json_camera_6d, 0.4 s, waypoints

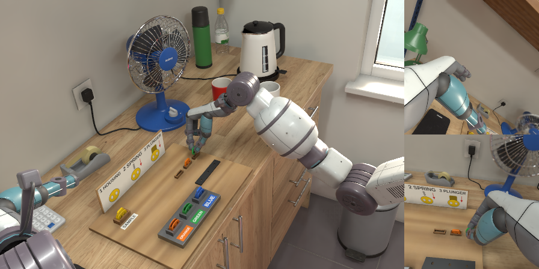R -23 36 1316, -20 93 31, -73 -35 59, 0, tips 22 48 153, 25 68 155, 9 54 80. L -273 76 631, 7 -26 96, 100 -4 -9, 119, tips 21 13 152, 30 -130 154, 6 -130 154. Camera 873, -8 -80 -60
{"right": {"position": [-0.023, 0.036, 1.316], "rotation": [-0.659, 0.107, -0.745, -0.726, -0.350, 0.592], "gripper": 0.000, "thumb": [0.022, 0.048, 0.153], "index": [0.025, 0.068, 0.155], "middle": [0.009, 0.054, 0.080]}, "left": {"position": [-0.273, 0.076, 0.631], "rotation": [-0.064, -0.965, -0.256, 0.995, -0.043, -0.086], "gripper": 0.119, "thumb": [0.021, 0.013, 0.152], "index": [0.030, -0.130, 0.154], "middle": [0.006, -0.130, 0.154]}}

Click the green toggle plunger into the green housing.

{"right": {"position": [-0.028, 0.064, 1.234], "rotation": [-0.623, 0.101, -0.776, -0.735, -0.415, 0.536], "gripper": 0.000, "thumb": [0.022, 0.054, 0.151], "index": [0.026, 0.061, 0.153], "middle": [0.009, 0.054, 0.079]}, "left": {"position": [-0.273, 0.077, 0.631], "rotation": [-0.066, -0.965, -0.254, 0.995, -0.046, -0.085], "gripper": 0.119, "thumb": [0.021, 0.013, 0.152], "index": [0.030, -0.130, 0.154], "middle": [0.006, -0.130, 0.154]}}
